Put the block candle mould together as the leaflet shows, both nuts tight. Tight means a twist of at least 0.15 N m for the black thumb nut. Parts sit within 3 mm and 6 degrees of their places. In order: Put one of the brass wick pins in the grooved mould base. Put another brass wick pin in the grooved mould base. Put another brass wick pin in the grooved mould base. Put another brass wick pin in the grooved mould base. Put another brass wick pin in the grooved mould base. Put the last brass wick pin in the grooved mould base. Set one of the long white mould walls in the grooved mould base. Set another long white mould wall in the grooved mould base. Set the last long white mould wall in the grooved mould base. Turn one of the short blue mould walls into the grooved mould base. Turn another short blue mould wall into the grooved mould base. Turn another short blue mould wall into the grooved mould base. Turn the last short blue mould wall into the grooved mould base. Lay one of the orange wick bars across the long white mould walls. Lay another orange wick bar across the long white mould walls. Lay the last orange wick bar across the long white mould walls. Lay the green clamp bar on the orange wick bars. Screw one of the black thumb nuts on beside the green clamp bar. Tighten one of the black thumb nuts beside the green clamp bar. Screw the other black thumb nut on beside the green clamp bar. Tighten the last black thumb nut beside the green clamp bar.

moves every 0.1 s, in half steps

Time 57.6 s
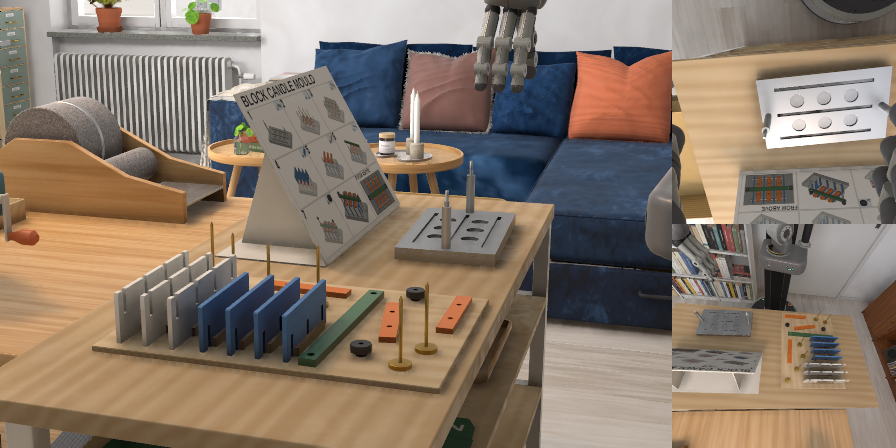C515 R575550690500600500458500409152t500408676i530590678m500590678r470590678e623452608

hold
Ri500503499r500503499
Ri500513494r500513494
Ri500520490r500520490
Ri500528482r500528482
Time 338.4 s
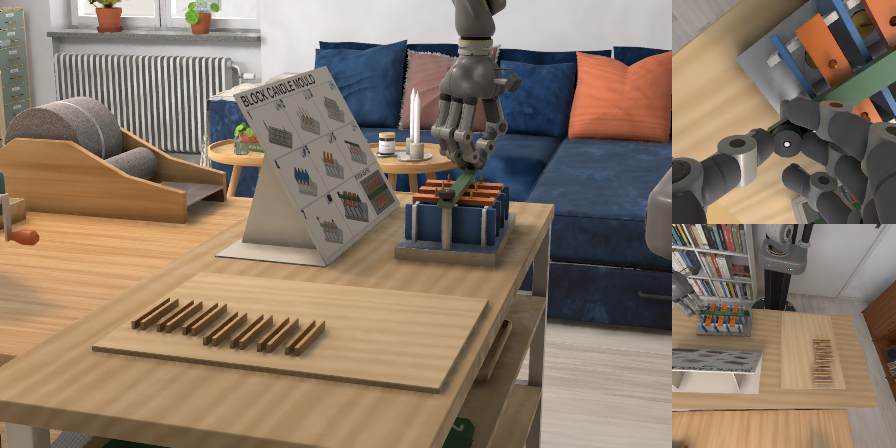C515 R561588705500600500413500451020t500480675i530510675m500523678r470510675e603468632

R497500498500608500500t500511497i500502501m500488497r500502501
R497500498500610500500t500509497i500503501m500490497r500503501
R497498498500610500500t500508497i500503501e466504478
R496500500500608500500t500507498m500492498r500503501
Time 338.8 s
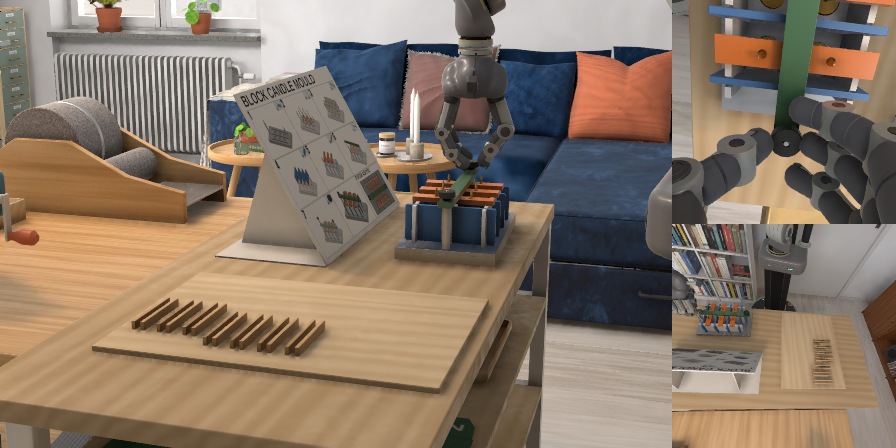C515 R561588705500600500405500531020t500479676i530513676m500523678r470513676e597468628

R496500500500610500500i500502501m500491498
R497500501500610500500
R497500501500610500500t500507497
R497500501502608501500i500501500m500492497r500501500
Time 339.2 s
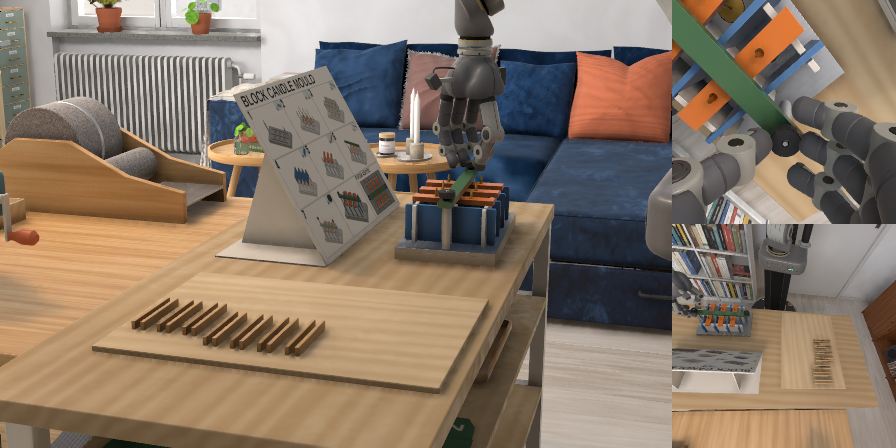C515 R561588705500600499450501587020t500478676i530514677m500522679r470514677e590470625

R497500501502608501500t500506497m500493497
R497500501500610500500
R499500502500610500500t500508497m500492497
R499500502501610498500t500511496i500498499m500490497r500498499
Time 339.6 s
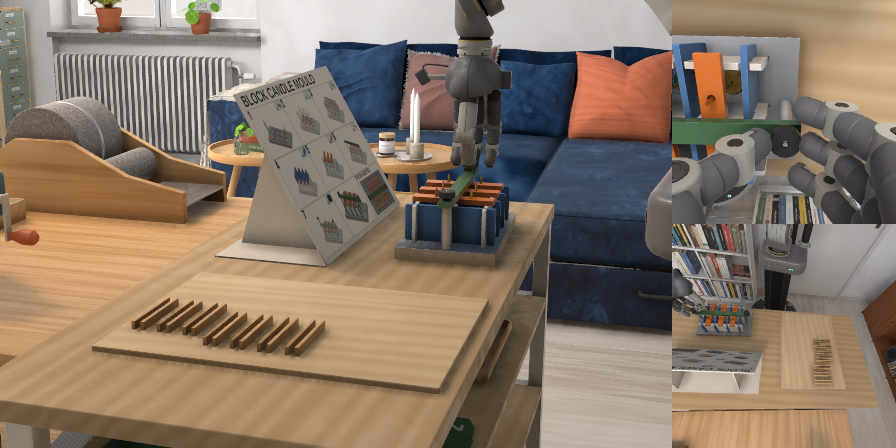C515 R560588705500600500540500591021t500478675i530515677m500522678r470515677e583472621

R499498502500610500500t500513496i500497499m500489497r500497499
R499498502500608500500
R501500503500608500500e455526479
R501500503500608500500t500511496m500488496
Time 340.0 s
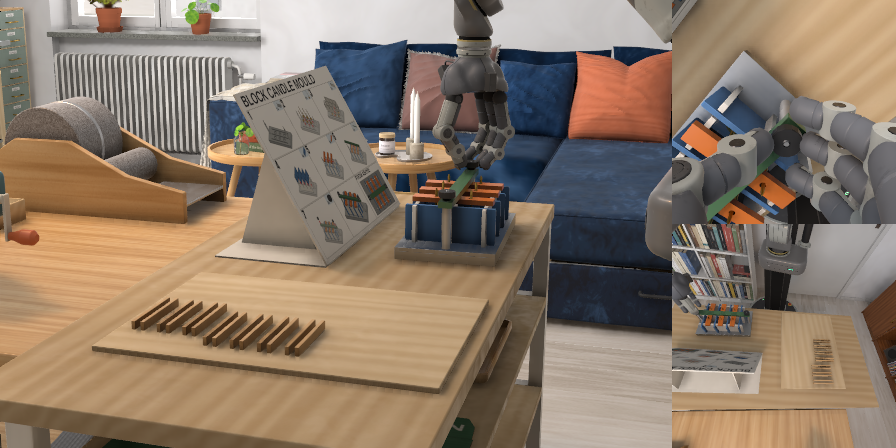C515 R560588705500600500595500531020t500480675i530513676m500523679r470513676e574477617

R502500501501608498500t500509497m500489497
R503500502501608498500t500508498i500501501m500490497r500501501
R503500499500608500500t500507498
R503500499500608500500t500506498i500502501m500491497r500502501
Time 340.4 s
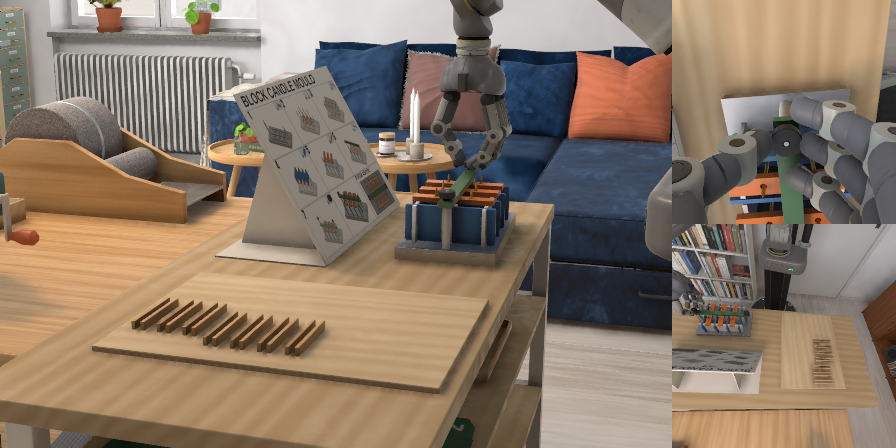C515 R560588705500600500587500450020t500479676i530513676m500523679r470513676e565484613

R503500499500604500500t500505498
R501500498500570500500t500504499i500502501m500493498r500502501
R501500498500528500500
hold
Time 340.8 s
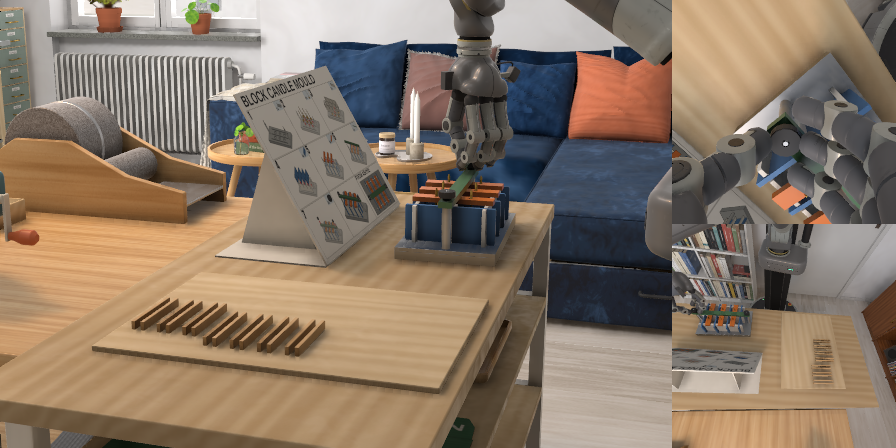C515 R560588705500600501550501413021t500478676i530515677m500522679r470515677e559490610

Rt500504498i500502500r500501500
Rt500503499i500501500m500495499r500501500
Rt500501500m500498500
Rt500499500m500501500
Rt500498500i500501500m500502500r500501500
Rt500497500i500503500m500503500r500503500
Rt500496500i500504500m500504500r500505500
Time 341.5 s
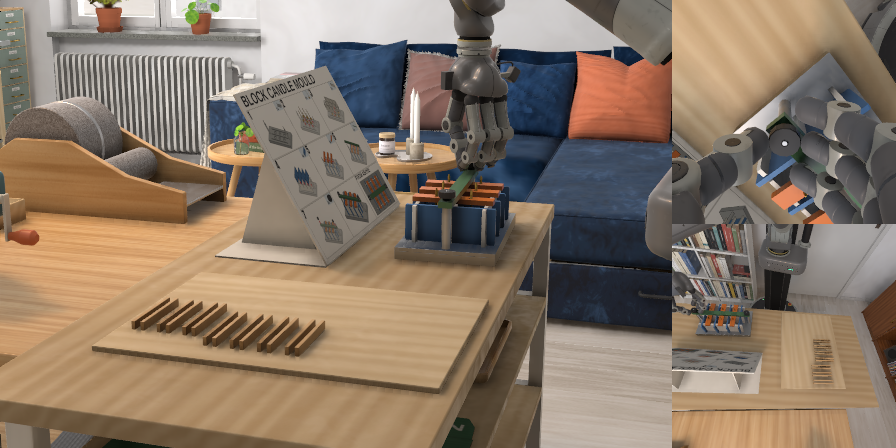C515 R560588705500600500550500413026t500475676i530518677m500525679r470517677e559490610

Rt500494499i500509500m500505499r500509500
Rt500496499m500502499
Ri500506501r500506501
Rt500499500
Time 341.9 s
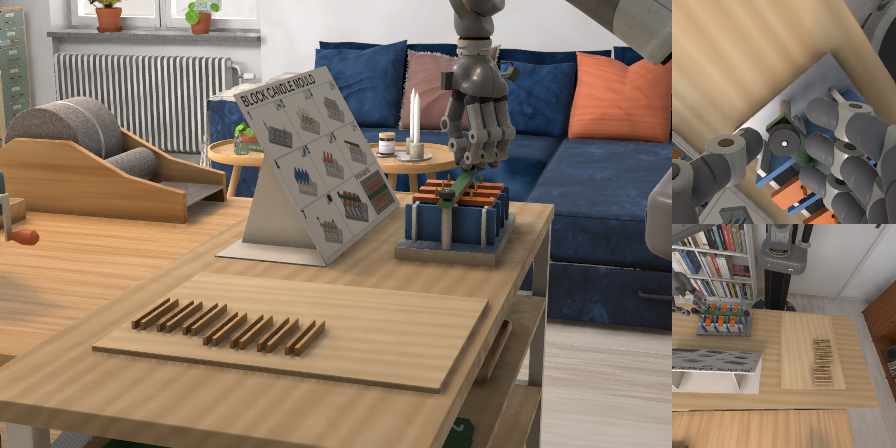C515 R560588705500600500550500413033t500471676i530526678m500527678r470526678e559490610

R500500500500496500500
R500500500500464500500i500501500r500501500
R500500500500424500500
R502498501500406500500
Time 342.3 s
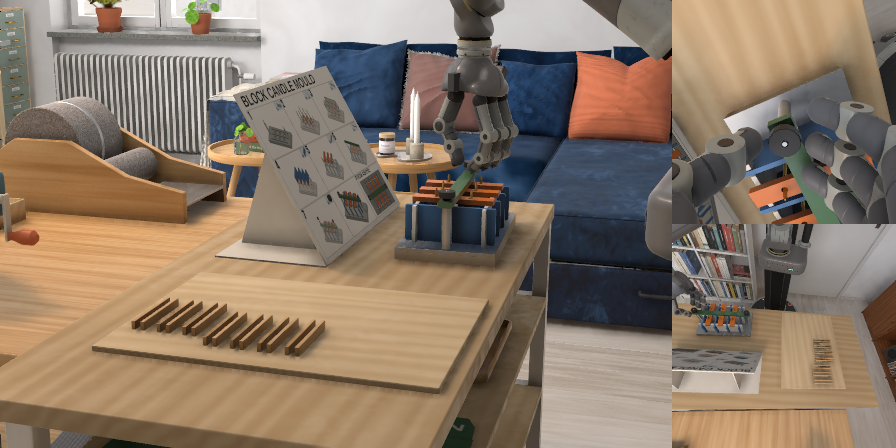C515 R560588705500600500573500432033t500471676i530527678m500527678r470527678e562486612

R500498500500400500500
R500500500500400500500
R500500500500400500500
R500498500500400500500
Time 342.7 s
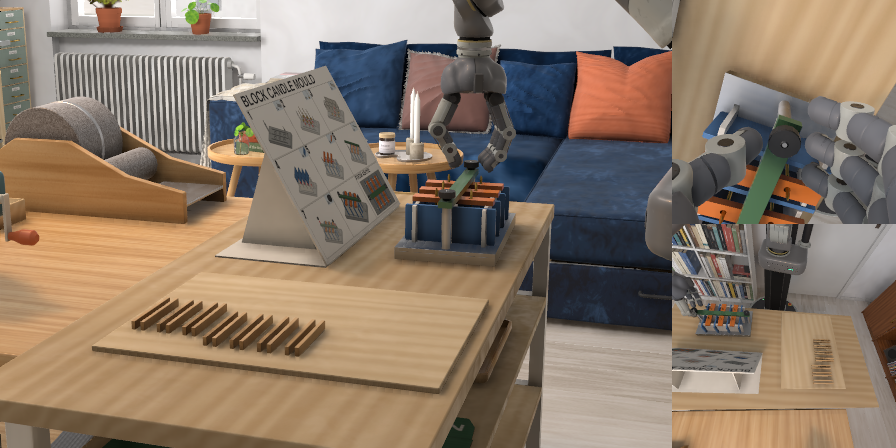C515 R560588705500600500600500503033t500471676i530527678m500527678r470527678e571479616

R500498500500400500500
R500500500500400500500
R500500500500400500500
R501500498500400500500
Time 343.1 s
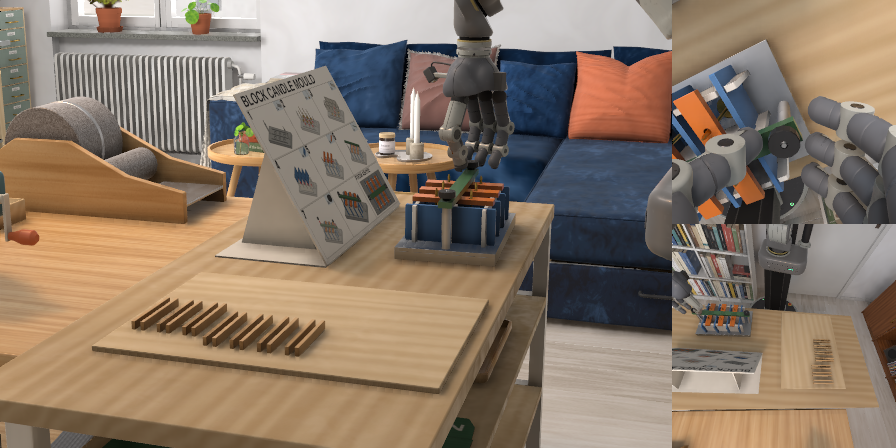C515 R560588705500600500562500578033t500471676i530527678m500527678r470527678e580474620

R501498498500400500500
R500500500500400500500
R500500500500400500500
R500500500500400500500
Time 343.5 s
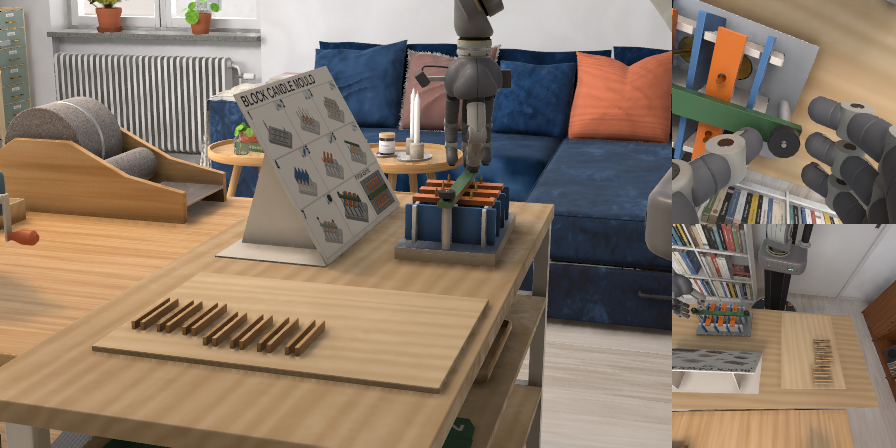C515 R560588705500600500499500600033t500471676i530527678m500527678r470527678e587470623

R500498500500400500500
R500500500498400499500
R500500500498400499500
R500500500500400500500
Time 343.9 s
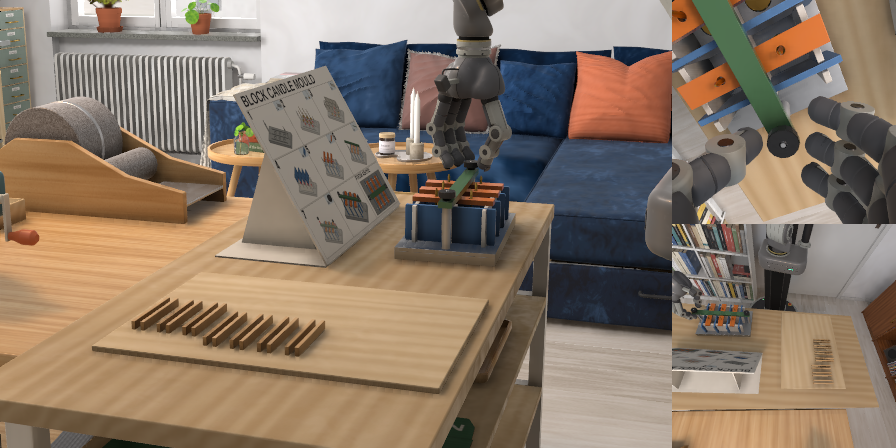C515 R560588705500600500422500563033t500471676i530527678m500527678r470527678e594469627

R500500500500400500500
R500500500500400500500
R500500500500400500500
R503500499500400500500e519498511
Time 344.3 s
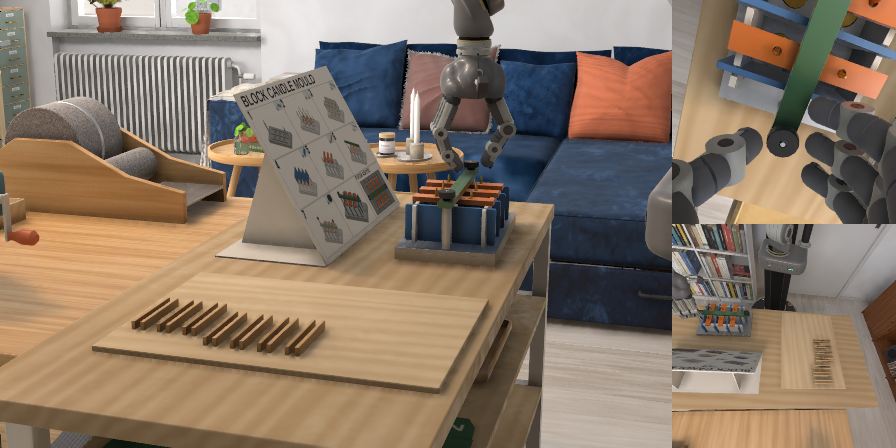C515 R560588705500600500400500490033t500471676i530527678m500527678r470527678e600468630

R500498500500404500500
R498498499500436500500
R500500500500476500500
hold
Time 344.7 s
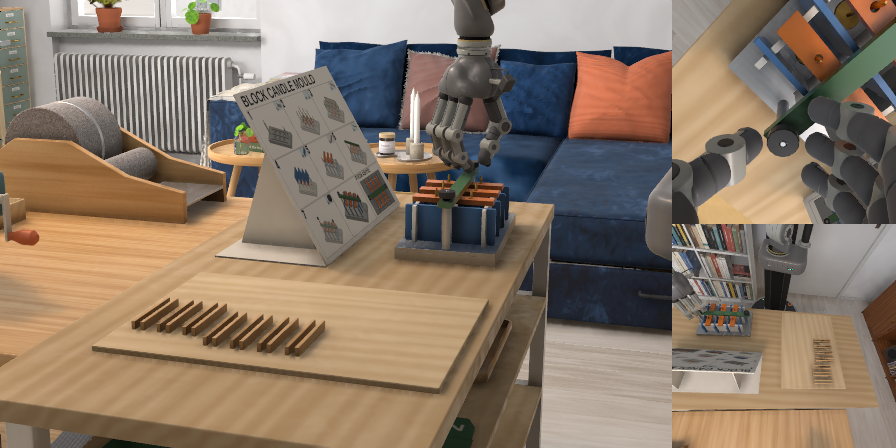C515 R560588705500600500412500453033t500471676i530527678m500527678r470527678e602468631

hold
Rt500502500i500497500m500497500r500497500
Rt500505500i500495500m500495500r500495500
Ri500495500m500495500r500495500
Rt500505500i500495500m500495500r500495500
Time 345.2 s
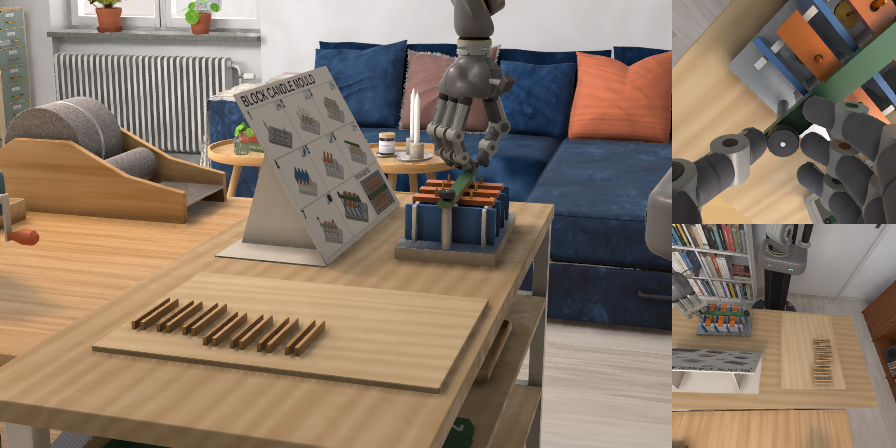C515 R560588705500600500411500454025t500474676i530522678m500523678r470522678e602468632

Rt500505500i500495500m500495500r500495500
Rt500501500i500499500m500499500r500499500
Rt500509496i500496498m500496498r500496498
Rt500517493i500493497m500491497r500493497
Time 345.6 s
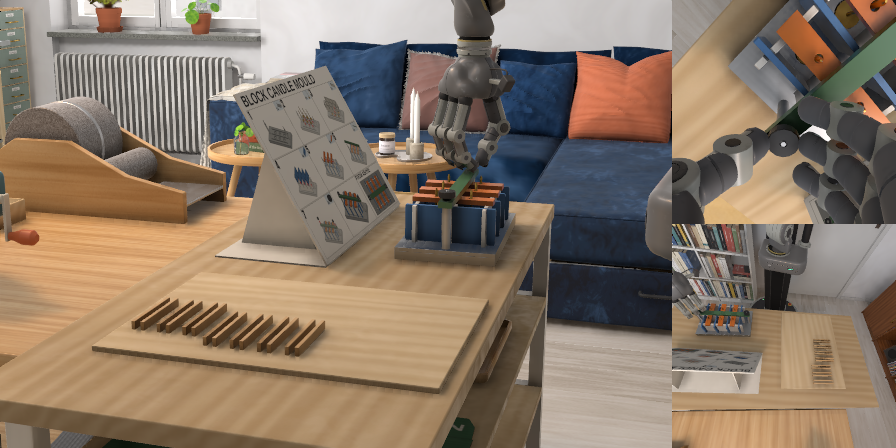C515 R560588705500600500411500454021t500477675i530518677m500521678r470518677e602468632

R500500500500502500500t500520491i500491496m500489496r500491496
R498498499500536500500t500520492i500492498m500488496r500492498
R497498498500580500500t500518493m500486496
R497498498500602500500t500516494m500485495
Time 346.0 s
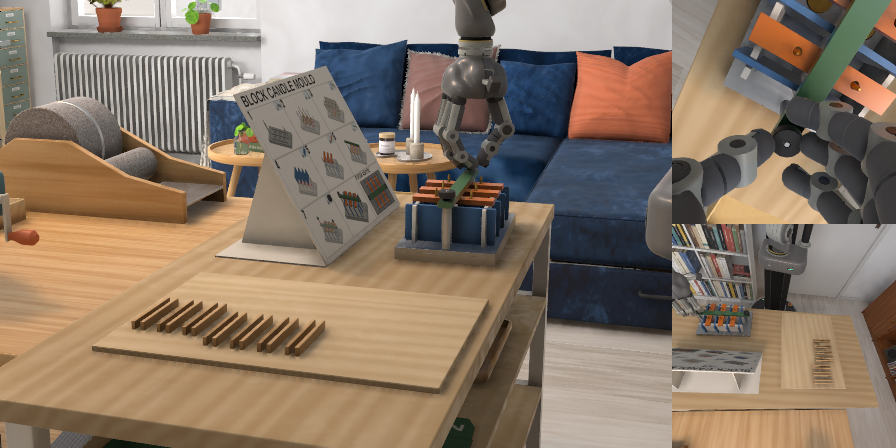C515 R561588705500600500400500491019t500481674i530510675m500523678r470510675e600468631

R496498500500606500500t500514495
R496498500500608500500t500512496i500501501m500487497r500501501
R496500500500608500500t500510497i500502501m500488497r500502501
R495500501500608500500t500509497i500503501m500490497r500503501
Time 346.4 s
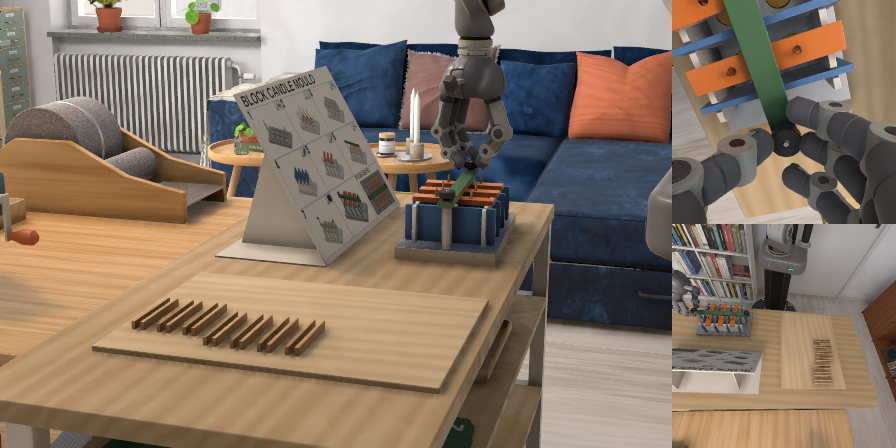C515 R561588705500600500426501567019t500479675i530510675m500522679r470510675e595469627

R496500502502608501500t500507497i500503501m500491497r500504501
R497500501502608501500t500506498i500503501m500492498
R497500501500608500500i500503501r500503501
R499500502500608500500
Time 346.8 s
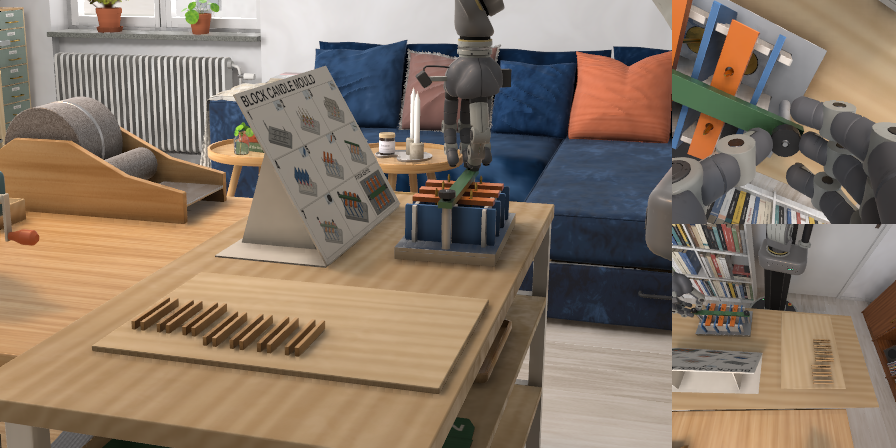C515 R560588705500600500499500600020t500478676i530514676m500522679r470514676e588470624

R499500502500608500500e461514480
R499500502500608500500m500492497
R499500502500606500500
R499500502500606500500
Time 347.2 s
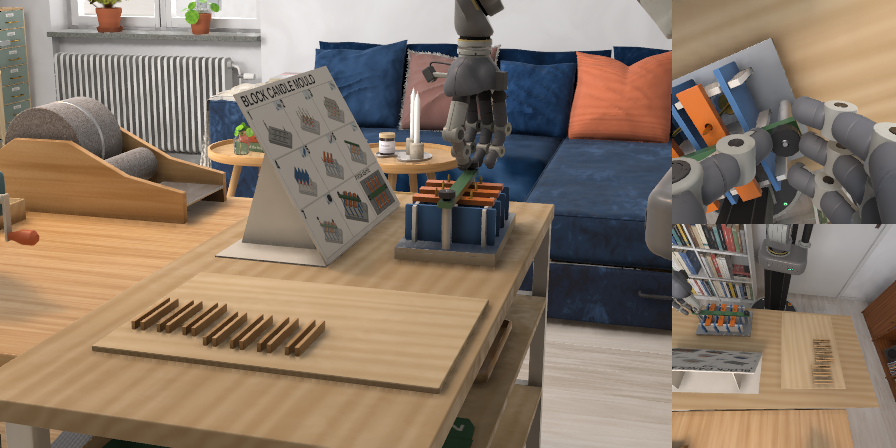C515 R560588705500600500573501569020t500478676i530514677m500522679r470515676e580473620

R500500500501606498500
R500500500501606498500
R502500501500608500500
R502500501500608500500t500508497i500499500m500490497r500499500
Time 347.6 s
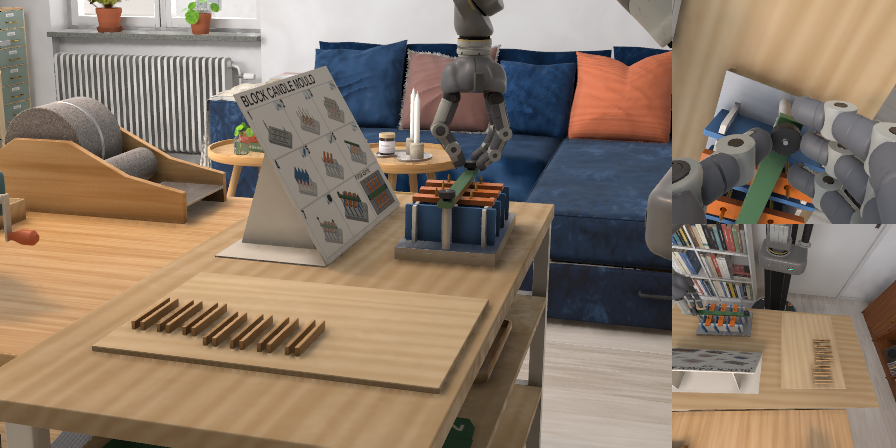C515 R560588705500600500600500504021t500478676i530514677m500523679r470515676e572478616

R501502503500606500500m500489497
R502502501500606500500
R501502498500604500500t500507498
R501502498498570499500
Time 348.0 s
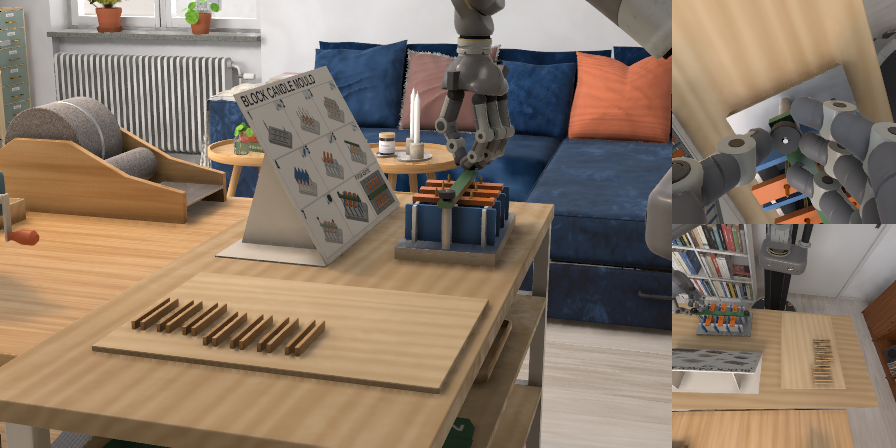C515 R559588705499600500567501426020t500479675i530514677m500522679r470514676e563486612

R503502502499528497500
hold
Rt500505498i500501500m500492497r500501500
R506504501500502500500m500491497
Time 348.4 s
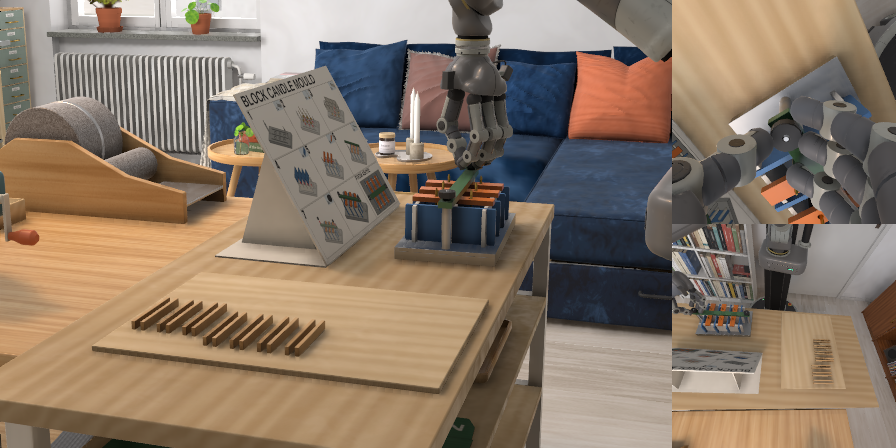C515 R559588705500600500562500422019t500479675i530514677m500522679r470514676e561487611

R506504501500528500500t500504499
R506502501500562500500t500505498
R504504500498554499500t500507498i500499500m500490497r500499500
R503504499
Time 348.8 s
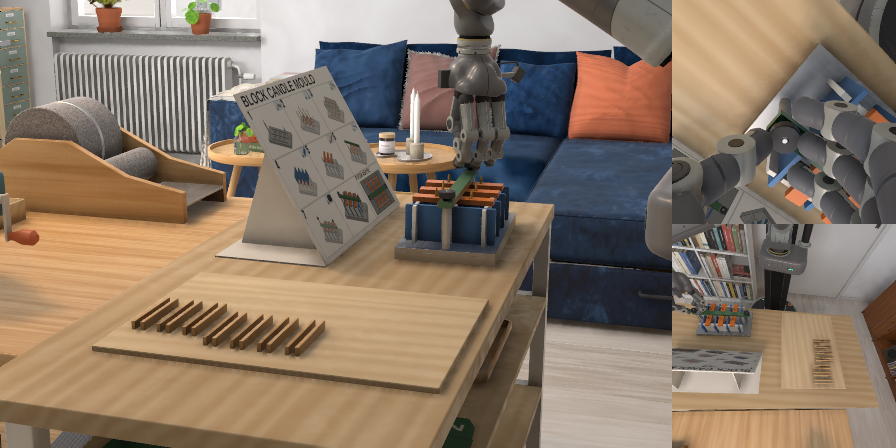C515 R560588705500600500533500406019t500479675i530514677m500521678r470514676e558491610

Rt500508498
Rt500507498
R503504499t500506498m500492497
Rt500502499m500496499
Rt500499500i500501500m500501500r500501500
Rt500498500i500502500m500502500r500502500
Rt500497500i500504500m500503500r500504500
Rt500496500i500505500m500504500r500505500
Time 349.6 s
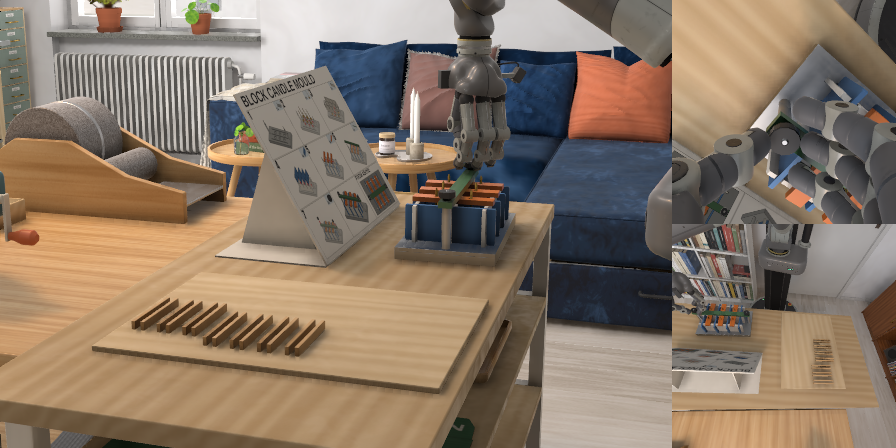C515 R560588705500600500533500406024t500477675i530516676m500524679r470516676e558492610

R500502500500500500500t500488500i500514501m500509500r500514501
R500500500t500478500i500522502m500516500r500521502
Rt500482500i500520501r500520501
Rt500489500
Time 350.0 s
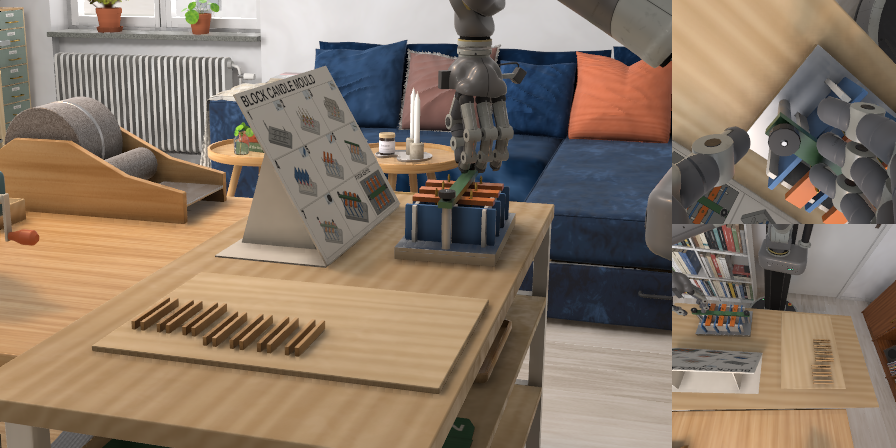C515 R560588705500600500533500406056t500459676i530536678m500539679r470536678e558492610

Ri500506500
Rr500503500
R500498500
R500482500i500501500
R500458500
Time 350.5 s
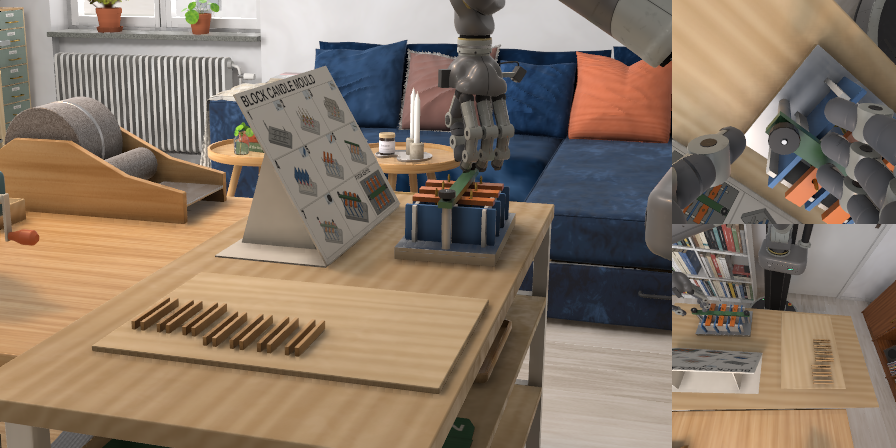C515 R560587705500600500533500406060t500457676i530540678m500541679r470540678e558491610

R502432497
R504412493
R515408478
R526414459e526454455
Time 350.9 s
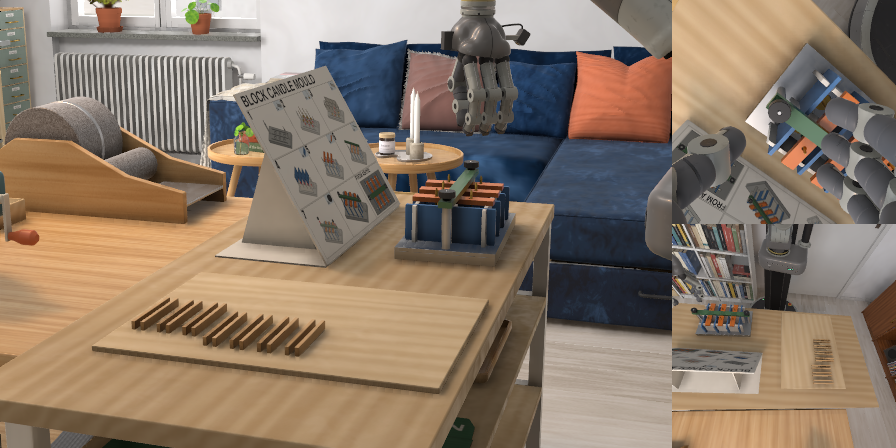C515 R561571704500600500534500406060t500457676i530540678m500541679r470540678e563482605

R534432441e528452440
R541452429
R540468435
R530480452
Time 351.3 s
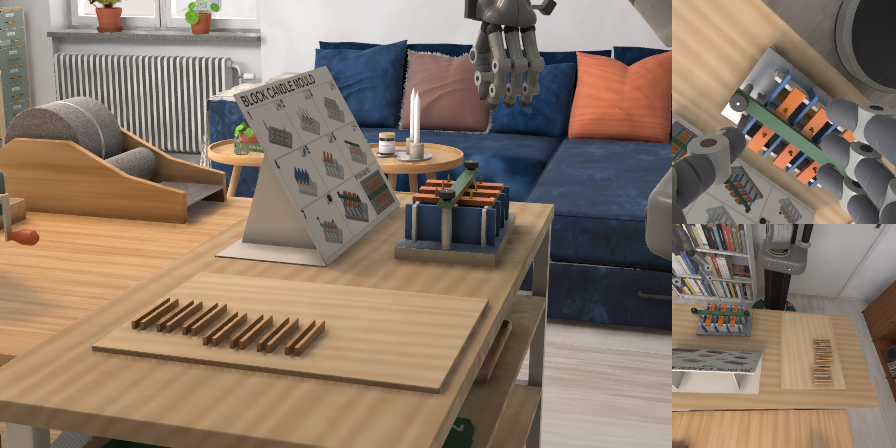C515 R570557689499600501534501406060t500457676i530540678m500541679r470540678e570472591

R515492474
hold
hold
hold
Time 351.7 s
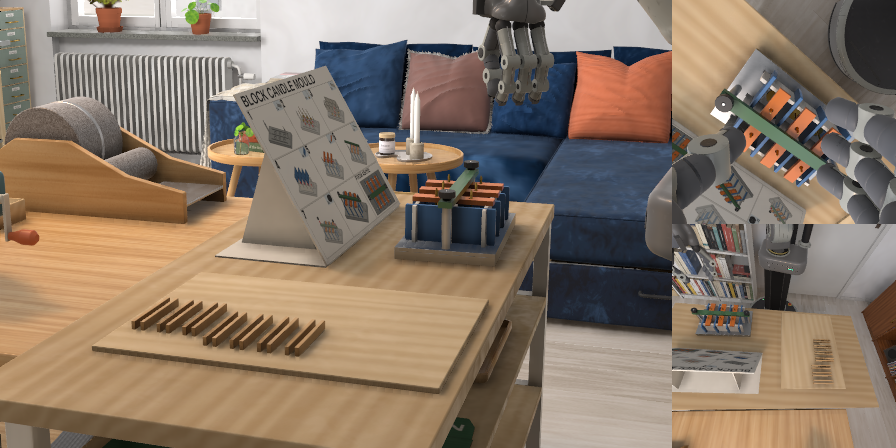C515 R572556686500600500533500406060t500457676i530540678m500541679r470540678e572470588

hold
hold
hold
hold
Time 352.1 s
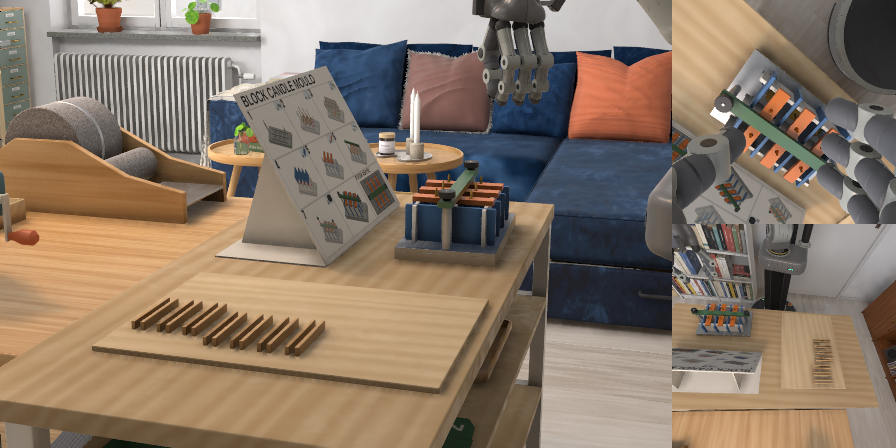C515 R572556686500600500533500406060t500457676i530540678m500541679r470540678e572470588

hold
hold
hold
hold
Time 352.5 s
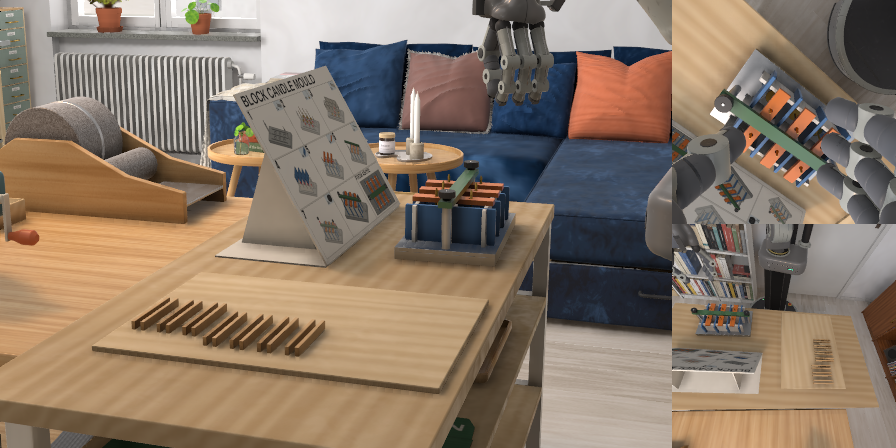C515 R572556686500600500533500406060t500457676i530540678m500541679r470540678e572470588

done
